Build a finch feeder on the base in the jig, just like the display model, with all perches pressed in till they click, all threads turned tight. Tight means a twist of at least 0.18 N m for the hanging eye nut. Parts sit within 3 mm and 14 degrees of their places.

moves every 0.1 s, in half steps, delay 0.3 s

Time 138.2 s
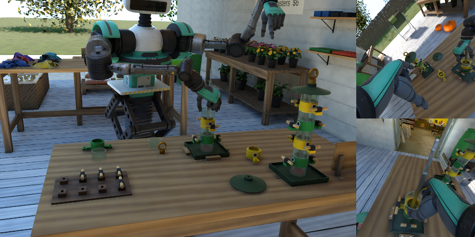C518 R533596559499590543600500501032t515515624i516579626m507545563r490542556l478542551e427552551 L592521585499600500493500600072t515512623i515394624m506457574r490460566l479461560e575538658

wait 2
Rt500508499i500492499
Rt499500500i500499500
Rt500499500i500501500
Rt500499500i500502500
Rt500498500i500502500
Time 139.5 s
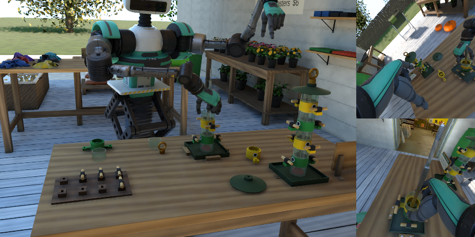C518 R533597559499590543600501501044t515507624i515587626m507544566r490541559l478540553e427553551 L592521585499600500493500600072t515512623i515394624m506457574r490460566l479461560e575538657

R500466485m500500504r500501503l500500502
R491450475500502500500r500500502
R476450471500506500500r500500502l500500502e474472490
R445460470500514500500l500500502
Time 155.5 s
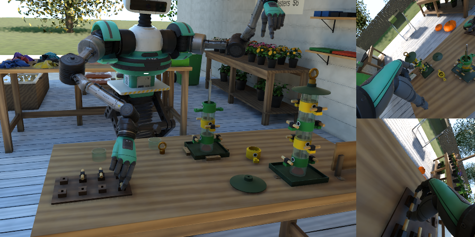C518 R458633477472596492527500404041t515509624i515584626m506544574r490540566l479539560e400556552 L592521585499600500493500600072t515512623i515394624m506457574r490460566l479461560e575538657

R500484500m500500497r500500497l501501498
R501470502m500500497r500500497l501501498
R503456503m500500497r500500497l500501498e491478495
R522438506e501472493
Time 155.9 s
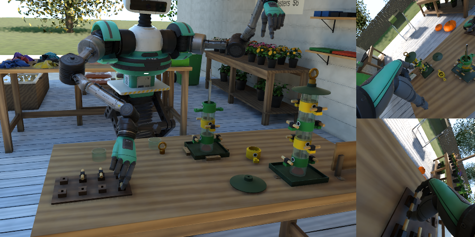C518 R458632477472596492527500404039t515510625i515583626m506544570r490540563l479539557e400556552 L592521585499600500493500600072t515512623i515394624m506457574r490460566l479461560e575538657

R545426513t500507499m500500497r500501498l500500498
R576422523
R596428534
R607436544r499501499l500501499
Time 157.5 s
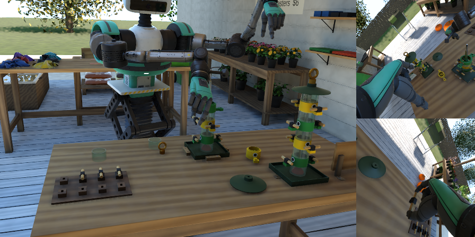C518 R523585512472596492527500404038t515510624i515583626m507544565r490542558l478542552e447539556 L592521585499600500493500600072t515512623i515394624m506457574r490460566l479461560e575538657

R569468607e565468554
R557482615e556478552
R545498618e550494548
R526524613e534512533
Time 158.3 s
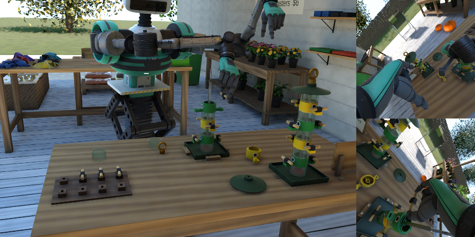C518 R547578555472596492527499404038t515510624i515583626m507544565r490542558l478542552e469534574 L592521585499600500493500600072t515512623i515394624m506457574r490460566l479461560e575538657

R496508506
hold
hold
hold
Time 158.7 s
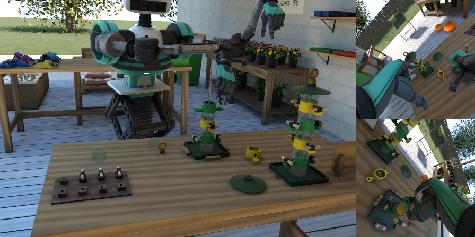C518 R546585563472596492527500404038t515510624i515583626m507544565r490542558l478542552e469538574 L592521585499600500493500600072t515512623i515394624m506457574r490460566l479461560e575538657

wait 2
R500500500
R502506499499500503500
R502510499
R502512499
R502512499501500502500
R500512500
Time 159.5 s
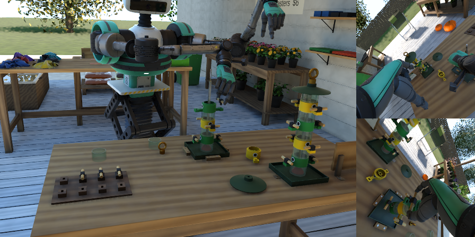C518 R546585563471595492527500404038t515510624i515583626m507544565r490542558l478542552e470538575 L592521585499600500493500600072t515512623i515394624m506457574r490460566l479461560e575538657

R500510500
R500510500
R500510500
hold
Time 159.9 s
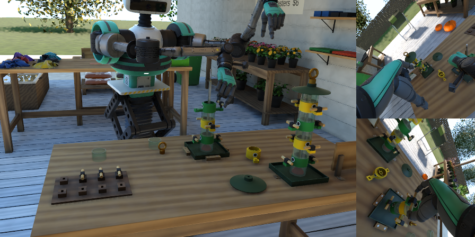C518 R547588562470595492527501404038t515510624i515583626m507544565r490542558l478542552e470539575 L592521585499600500493500600072t515512623i515394624m506457574r490460566l479461560e575538657

hold
hold
Rt501504500i500495499
Rt500501500i500499500
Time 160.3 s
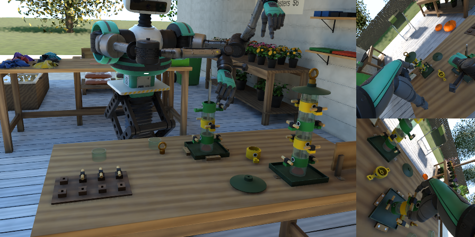C518 R547590562470595492527500404038t515510624i515583626m507544565r490542558l478542552e470540575 L592521585499600500493500600072t515512623i515394624m506457574r490460566l479461560e575538657

Rt500499500i500501500
Rt500499500i500502500
Rt500498500i500502500
Rt500497500i500503500
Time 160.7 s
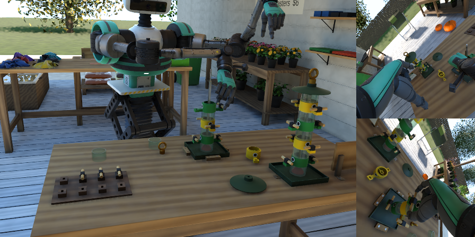C518 R547590562470595492527500404040t515509624i515584626m507544565r490542558l478542552e470540575 L592521585499600500493500600072t515512623i515394624m506457574r490460566l479461560e575538657

Rt500496500i500503500m500500501r500500501l500500501
Rm500499505r500500503l500500502
Rm500500506r500500504l501498505
Ri500501500m500500506r500499503l501498504
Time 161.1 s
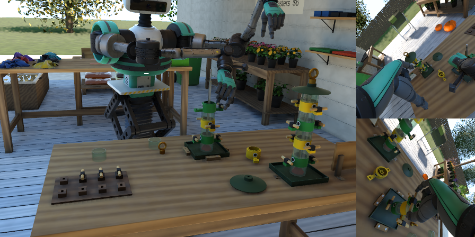C518 R547590562470595492527500404045t515506624i515587626m507544565r490542558l478542553e470540575 L592521585499600500493500600072t515512623i515394624m506457574r490460566l479461560e575538657

R500494500m500500504r500500502l500499502
R499480503m500500503r500500502l500500502
R496470511r500500502
R490474533r500500502e499484498
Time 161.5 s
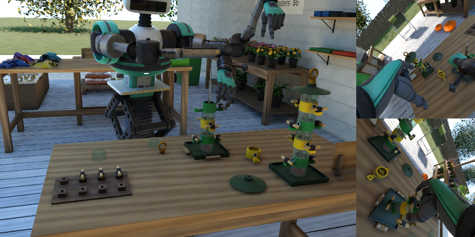C518 R547589562470595492527500404047t515504624i515589625m507544572r490541562l478540557e470540575 L592521585499600500493500600072t515512623i515394624m506457574r490460566l479461560e575538657

R484488553r500500502l501500501e497480497
R483500556e500482500
R484508544
R492518526r500499501l500499501
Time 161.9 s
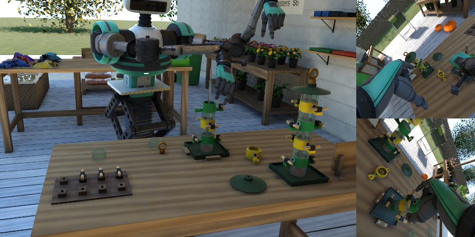C518 R545585568470595492527500404047t515504624i515589625m507544574r490541565l478540559e470537575 L592521585499600500493500600072t515512623i515394624m506457574r490460566l479461560e575538657

R498528510
R499532503
R496538502
Ri503498501
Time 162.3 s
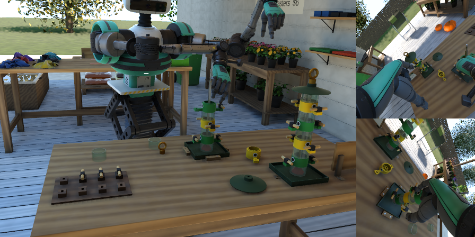C518 R543587575471595491527499404047t515504624i514590625m507544574r490540566l479539560e470537575 L592521585499600500493500600072t515512623i515394624m506457574r490460566l479461560e575538658

Ri504496501
Ri505494502
R497530493511500504500i506493502
R497530493i506492502
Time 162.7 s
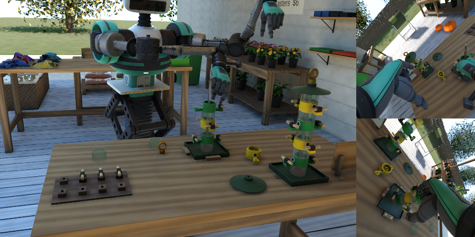C518 R543588576472595487527495404049t515505624i512593624m507544574r490540566l478539560e470538576 L592521586500600500493500600072t515512623i515394624m506457574r490460566l479461560e575538658

R497528493i507491502
hold
R497520493i507490502
R499496487i508489502
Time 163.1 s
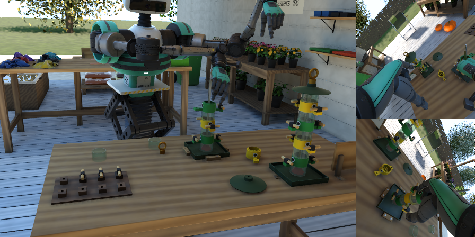C518 R543588575472595486528494404049t515505624i512593624m507544574r490540566l478539560e470538576 L592521586500600500493500600072t515512623i515394624m506457574r490460566l479461560e575538658

R502472486t500501500i507488502
R504458494i505490502e500472500
R500452511i499500500e499458503
R490460533504500498500i496506499e498464501
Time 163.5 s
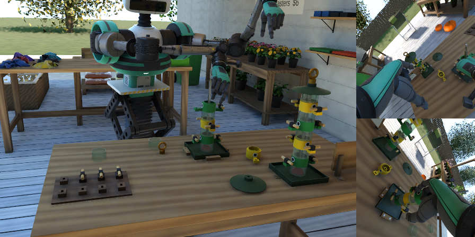C518 R543586574471595489527498404044t515505624i519584626m507544574r490540566l478539560e470536575 L592521585499600500493500600072t515512623i515394624m506457574r490460566l479461560e575538657

R473474543i495507499e490472491
R444490531501500497500e468472468
R414504509501500497500e442480443
R390512483503500497500e416468428
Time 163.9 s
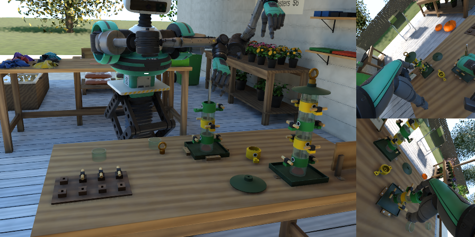C518 R541578579471595492527500404045t515506624i516586626m507544574r490540566l478539560e469529575 L592521585499600500493500600072t515512623i515394624m506457574r490460566l479461560e575538657

R378516462503500497500e398462427
R375518446501502497500e386476430
R378518438501502497500e381494439
R384520431503500497500e369504446
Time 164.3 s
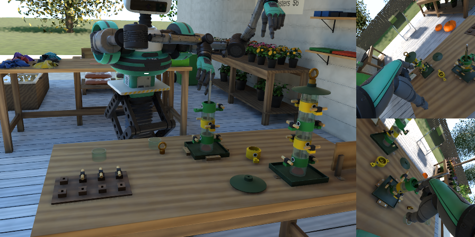C518 R521580577475596492528500404045t515506624i515588626m507544574r490540566l478539560e454523562 L592521585499600500493500600072t515512623i515394624m506457574r490460566l479461560e575538657

R387522428502500495500e361506459
R388524425502500495500
R392524423502500495500
R395526420502500495500
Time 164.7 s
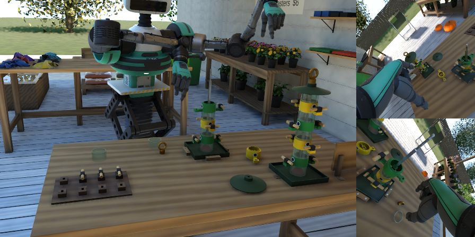C518 R497584564478597494528500404045t515506624i515588626m507544574r490540566l478539560e427523550 L592521585499600500493500600072t515512623i515394624m506457574r490460566l479461560e575538658

R398528418502500495500e351522518
R399530416502500495500e358520534
R403532414501500493500
R405534413501502493500
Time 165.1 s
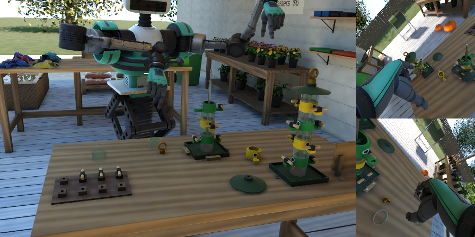C518 R476590548483598495528500404045t515506624i515588626m507544574r490540566l478539560e396527550 L592521585499600500493500600072t515512623i515394624m506457574r490460566l479461560e575538657

R407540412501502493500
R411540408500500491500
R413544407500500491500
R415546406500500491500
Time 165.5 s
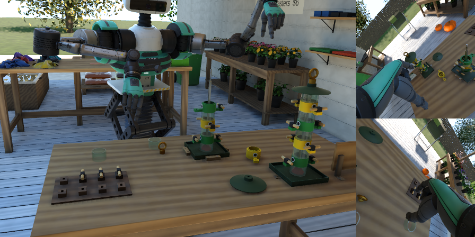C518 R456597530488599497528501404045t515506624i515588626m507544574r490540566l478539560e371533561 L592521585499600500493500600072t515512623i515394624m506457574r490460566l479461560e575538658

R419548405501500493500
R423552405501500493500
R430556406500500491500
R436560410500500491500
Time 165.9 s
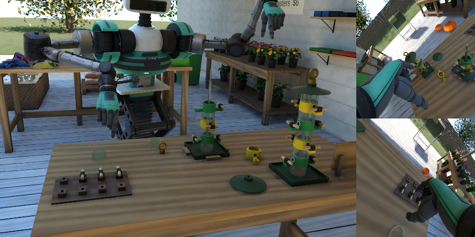C518 R439606511493600498528500404045t515506624i515588626m507544574r490540566l478539560e360537571 L592521585499600500493500600072t515512623i515394624m506457574r490460566l479461560e575538658

R447556421501502493500
R465544441500502496500
R483530462
R495514483499500498500
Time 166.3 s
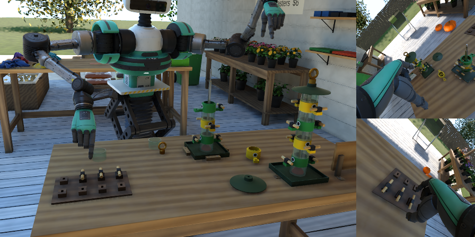C518 R425618493499600500528500404045t515506624i515588626m507544574r490540566l478539560e360539570 L592521585499600500493500600072t515512623i515394624m506457574r490460566l479461560e575538658

hold
hold
hold
R502500499
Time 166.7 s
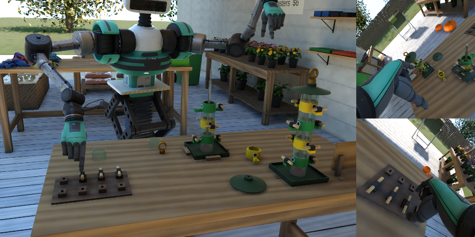C518 R423623488500600500528500404045t515506624i515588626m507544574r490540566l478539560e363539568 L592521585499600500493500600072t515512623i515394624m506457574r490460566l479461560e575538658

hold
hold
hold
hold
hold
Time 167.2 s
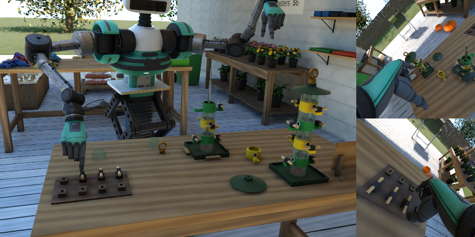C518 R423623488500600500528500404045t515506624i515588626m507544574r490540566l478539560e363539568 L592521585499600500493500600072t515512623i515394624m506457574r490460566l479461560e575538658

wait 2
R502524504
R502546505502502499500
R500552504
R500538500t500504500i500499499
R500520500t500506500i500497499
Ri500496500
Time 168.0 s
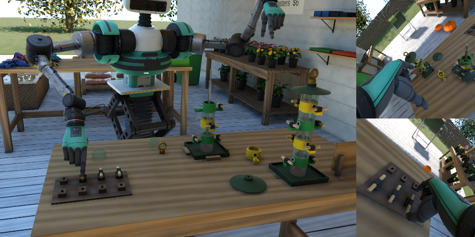C518 R423630488500600501527501404045t515506624i515588626m507544574r490540566l478539560e365541566 L592521585499600500493500600072t515512623i515394624m506457574r490460566l479461560e575538658

Rt500505500i500494500
Rt500499500i500499500
R500500500t501504500i501495500r500500499l501500499
R500498500t501508500i501492500m500500497r500500497l501500497
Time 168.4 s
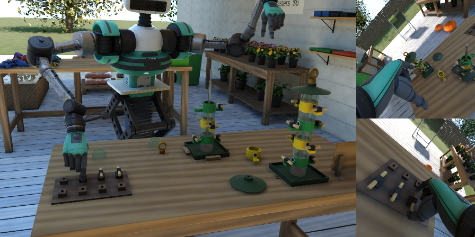C518 R423632488500600501527500404039t515510624i515585625m507544574r490540566l478539560e366542565 L592521585499600500493500600072t515512623i515394624m506457574r490460566l479461560e575538658

R500492500i501493500
R500484500t500508500i500493500m500500497r500500497l501500497
R501476502m500500497r500500497l501500497
R504468505m500500497
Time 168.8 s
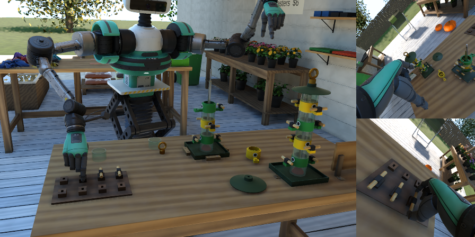C518 R423632488500600500527500404038t515510624i515583625m507544572r490540564l479539558e365542565 L592521585499600500493500600072t515512623i515394624m506457574r490460566l479461560e575538658

R519462518i501492500m500500497r500500497l500501498
R540456531
R562452547m500500497r500501498l500501498
R582448558
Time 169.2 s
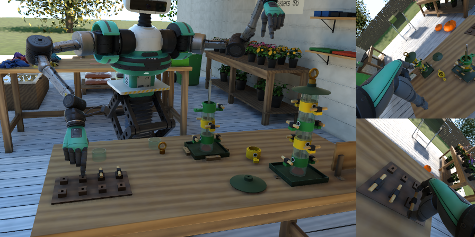C518 R425626490500600500527500404038t515511624i515583625m507544568r490540560l479539555e363540567 L592521585499600500493500600072t515512623i515394624m506457574r490460566l479461560e575538658

R594446564
R598448564m500501499r500501499l500501499e530486474
R600450563e540484467
R602450562e547488464
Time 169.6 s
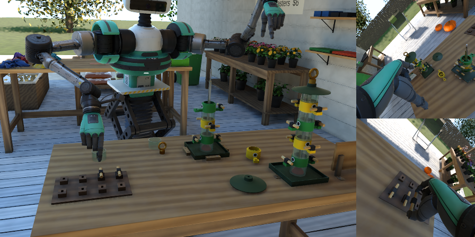C518 R440615501500600500527500404038t515511625i515583625m507544565r490540559l479540553e364539566 L592521585499600500493500600072t515512623i515394624m506457574r490460566l479461560e575538658

R602454562r499501499
R602454562
R602454562
R603454564e586482462
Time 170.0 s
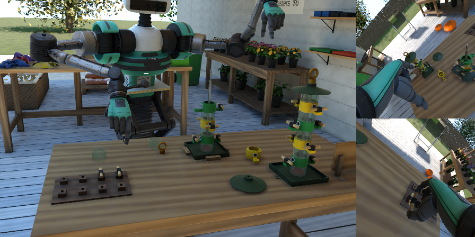C518 R461605513500600500527500404039t515511625i515583625m507545565r490541558l478541552e374537559 L592521585499600500493500600072t515512623i515394624m506457574r490460566l479461560e575538657

R603456564e592480466
R601458565e599480472
R600460567e602482479
R601458569e605480486
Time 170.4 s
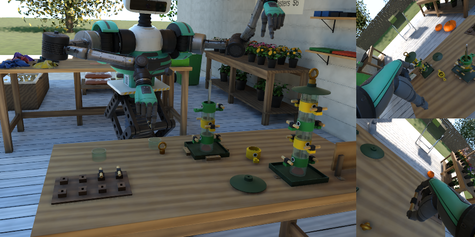C518 R482596526500600500527500404039t515511625i515583625m507545565r490542557l478541552e391534551 L592521585499600500493500600072t515512623i515394624m506457574r490460566l479461560e575538658

R600460572e611482495
R594464574e608486502
R587470573e603490509
R577478566t502508500i500493500e590488515
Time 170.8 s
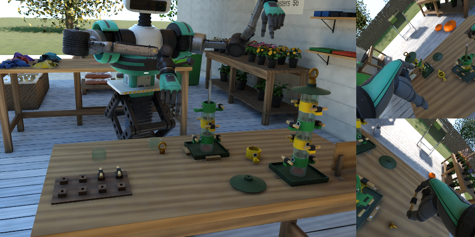C518 R503588540500600500527500404039t515511625i515583625m507545565r490542557l478541552e412530548 L592521585499600500493500600072t515512623i515394624m506457574r490460566l479461560e575538658

R556496552
R535504535
R514508516
hold
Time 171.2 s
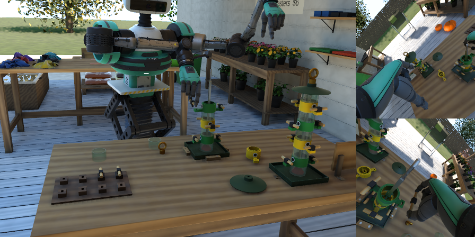C518 R519584553500600500527500404038t516511625i515584626m507545565r490542557l478541552e431528551 L592521585499600500493500600072t515512623i515394624m506457574r490460566l479461560e575537658

Rt499507499
R498500501
hold
hold
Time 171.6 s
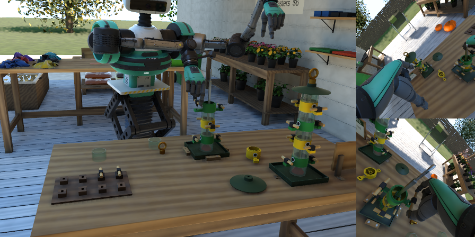C518 R521585555500600500527500404038t516511625i515584626m507545565r490542557l478541552e434528551 L592521585499600500493500600072t515512623i515394624m506457574r490460566l479461560e575538658

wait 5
R499500498
R500506500
R498510501
R498512501500498500500
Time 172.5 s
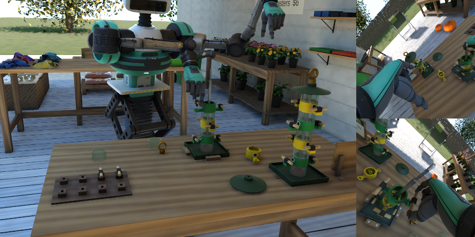C518 R521585556500600500527500404038t515511624i515584626m507545565r490542557l478541552e433528551 L592521585499600500493500600072t515512623i515394624m506457574r490460566l479461560e575538658

R500512500
R500512500
R500512500
R500512500
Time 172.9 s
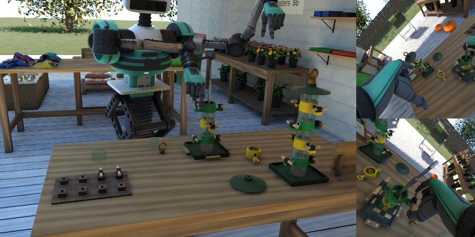C518 R521587555500600500527500404038t515511624i515584626m507545565r490542557l478541552e433530551 L592521585499600500493500600072t515512623i515394624m506457574r490460566l479461560e575538658

R500510500
hold
hold
Rt500506500
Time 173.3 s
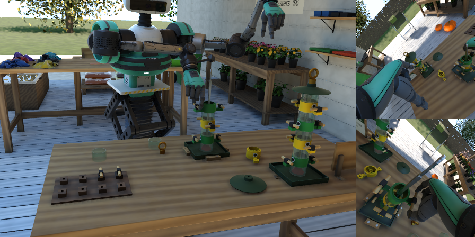C518 R521589555500600500528500404038t515511624i515584626m507545565r490542557l478541552e433531551 L592521585499600500493500600072t515512623i515394624m506457574r490460566l479461560e575538658

Rt500503500i500497500
Rt500499500i500501500
Rt500499500
Rt500498500i500502500
Rt500498500i500502500
Rt500496500i500504500
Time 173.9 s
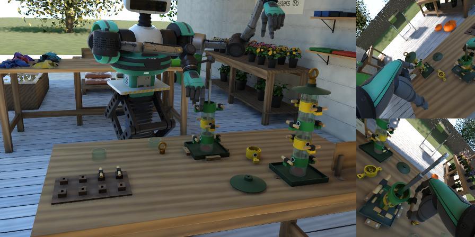C518 R521590555500600500528500404040t515510624i515585626m507545565r490542557l478541552e433531551 L592521585499600500493500600072t515512623i515394624m506457574r490460566l479461560e575538658

Rt500496500i500502500m500499503r500500502l500500502
Ri500501500m500499506
Rm500500506r500499506l501498505
R498498501i500501500m500500506r500500504
R499486503r500500503l500500503
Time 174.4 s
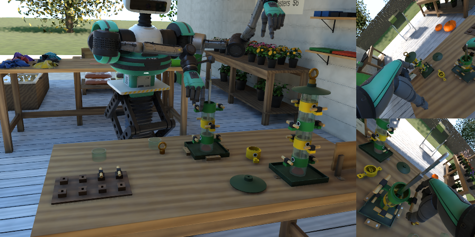C518 R521590555500600500528500404046t515505624i515588626m507544568r490542559l478541554e433531551 L592521585499600500493500600072t515512623i515394624m506457574r490460566l479461560e575538658

R498472505r500500502l500500502
R491472524r500500502
R483482547e503484503
R479496557m500500501r500499501l501500501
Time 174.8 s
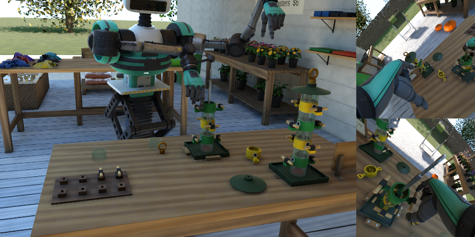C518 R521587556500600500528500404047t515505624i515589626m507544574r490541563l478540558e433530551 L592521585499600500493500600072t515512623i515394624m506457574r490460566l479461560e575538658

R481506550r500499501
R489518533
R496524515r500500501
R500530504501500502500
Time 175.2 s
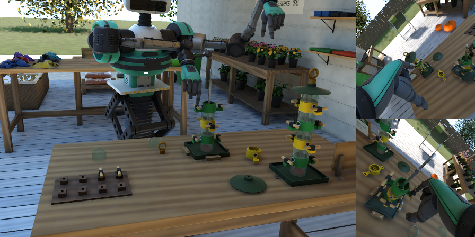C518 R517586566501600500528500404047t515505624i515589626m507544574r490541565l479539559e434528551 L592521585499600500493500600072t515512623i515394624m506457574r490460566l479461560e575538658

R499538503i501498500
R498538501i502497500
Ri503496501
Ri503494502
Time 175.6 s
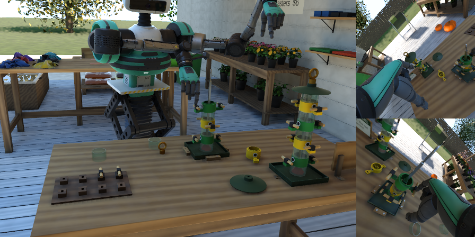C518 R517588568502600497527496404048t515505624i513592625m507544574r490541566l479539559e435530552 L592521586500600500493500600072t515512623i515394624m506457574r490460566l479461560e575538658

hold
Ri504493502
R500512491i504492502
R502486486t500499500i504493502
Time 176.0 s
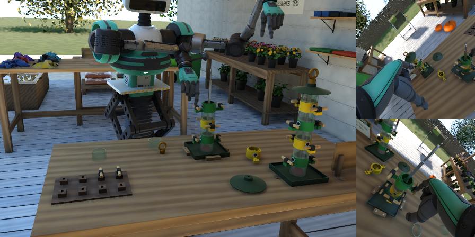C518 R517588568503600495527494404048t515505624i513592624m507544574r490541566l479539559e435530552 L592521586500600500493500600072t515512623i515394624m506457574r490460566l479461560e575538658

R502472486511496504500
R496466491507490501500e476480495
R474474492505476498500t500499500i499503499
R454488485504462494500i498505499
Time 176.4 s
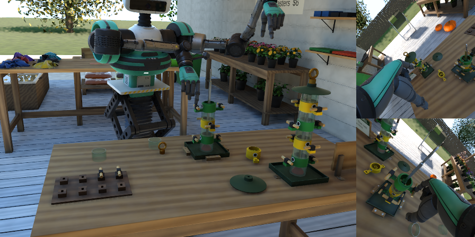C518 R517585566501600498528498404046t515504624i517586626m507544574r490541566l479539559e434529551 L592521584499600500493500600072t515512623i515394624m506457574r490460566l479461560e575538658

R439508481507446490500
R434524479509434490500
R435536483509428490500e349528510
R442540488509428491500
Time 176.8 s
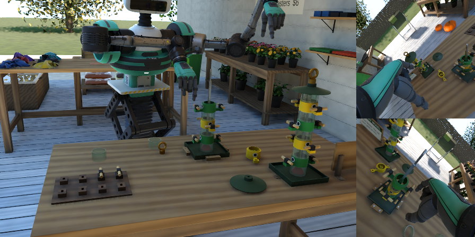C518 R511582564503600501546500411048t515504624i516589626m507544574r490541566l479539559e424527549 L592521585499600500493500600072t515512623i515394624m506457574r490460566l479461560e575538658

R451540493512428493500
R456542495513428494500
R459544496514428496500
R463544496514428496500
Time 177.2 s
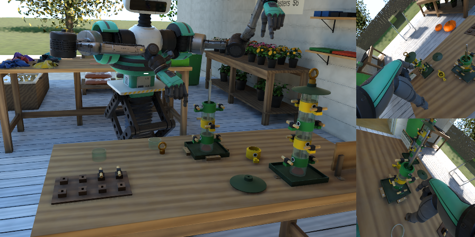C518 R497590562506599512587501450049t515503624i515590625m507544574r490541566l479539559e389534552 L592521585499600500493500600072t515512623i515394624m506457574r490460566l479461560e575538657

R468546497514428498500
R470546500515426500500
R473546508516426502500
R475548509514426502500e552528484
